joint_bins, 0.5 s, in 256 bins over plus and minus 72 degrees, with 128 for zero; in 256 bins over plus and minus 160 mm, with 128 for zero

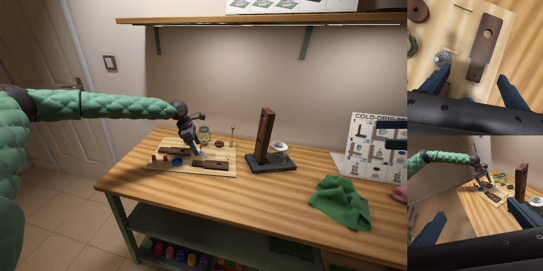R joints 32 51 -1 129 -68 69 -17, 600 -246 400, 24 93 -28, 96 -26 -7, 110. L joints 102 56 -113 102 -73 57 -34, 800 288 110, 11 -37 -92, -96 -30 0, 84. Torso joints 598. Camera 146 29 601, 81 28 -52, 32 -95 0

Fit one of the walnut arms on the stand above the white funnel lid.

128 128 128 128 128 128 128 255 122 129 133 106 139 138 95 195 128
